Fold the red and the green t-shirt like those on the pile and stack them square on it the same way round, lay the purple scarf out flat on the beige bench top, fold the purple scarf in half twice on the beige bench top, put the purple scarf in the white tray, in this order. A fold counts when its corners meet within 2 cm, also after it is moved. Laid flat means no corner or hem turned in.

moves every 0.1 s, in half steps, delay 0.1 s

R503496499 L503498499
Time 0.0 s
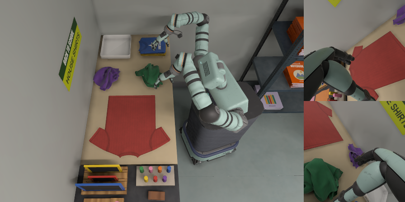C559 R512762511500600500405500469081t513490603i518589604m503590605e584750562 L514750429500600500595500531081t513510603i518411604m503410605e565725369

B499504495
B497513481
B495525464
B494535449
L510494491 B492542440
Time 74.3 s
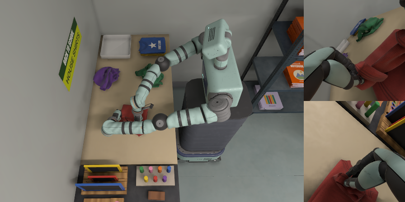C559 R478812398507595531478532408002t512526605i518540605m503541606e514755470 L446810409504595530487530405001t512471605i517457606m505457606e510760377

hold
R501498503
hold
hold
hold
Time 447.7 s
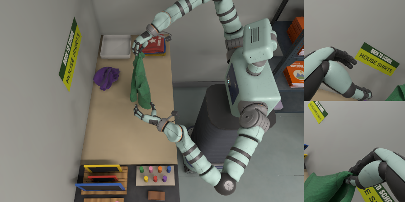C559 R479699439462589474428453449000t511532605i518540605m503539606e577654494 L488722378469514594595515529060t513498605i518425605m503424606e574742295

hold
hold
hold
hold
hold
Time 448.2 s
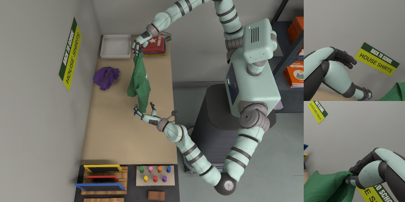C559 R479699439462589474428453449000t511532605i518540605m503539606e577654494 L488722378469514594595515529060t513498605i518425605m503424606e574742295

hold
R504490501 L505498491
R503482499 L507498479
R503476497498498499500 L510496470501500498500
R503472497 L510496463e529464476
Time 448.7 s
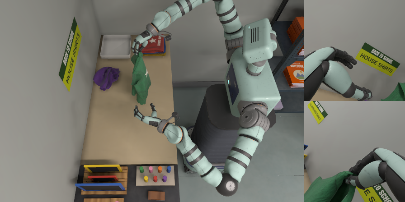C559 R479698438462588473428453449000t511532605i518540605m503539606e577654493 L489722376469514594595515529060t513498605i518425605m503424606e576741293

R503470499 L509498461
R503472499499500502500 L508498463
R503478499 L508498471
R502484501 L506498481
L505496491
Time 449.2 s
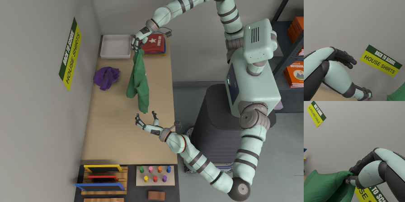C559 R479691437462588472428453449000t511532605i518540605m503539606e578652491 L491722365469514594595514529060t513498605i518425605m503424606e584732288

hold
hold
hold
hold
hold
